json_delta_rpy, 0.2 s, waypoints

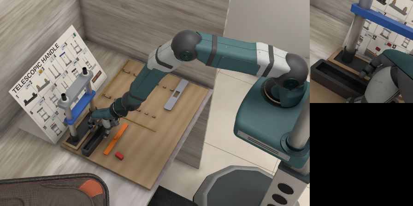R 628 333 59, -2 34 -94, 100 7 0, 31, tips 15 15 124, 15 79 125, 6 44 74. Base. Camera -82 989 1456, 34 -51 -79, -83 -56 1

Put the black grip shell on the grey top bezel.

{"arm": {"position": {"x": 0.4, "y": 3.3, "z": -6.4}, "rotation": {"roll": -0.4, "pitch": -0.3, "yaw": -0.4}, "grip": 0.32, "thumb": {"thumb_x": 0.1, "thumb_y": -0.3, "thumb_z": 0.0}, "index": {"index_x": 0.0, "index_y": -0.1, "index_z": -0.1}, "middle": {"middle_x": 0.0, "middle_y": 0.0, "middle_z": -0.7}}, "base": {"forward": -0.6, "left": 0.0, "turn_left": 0.0}}
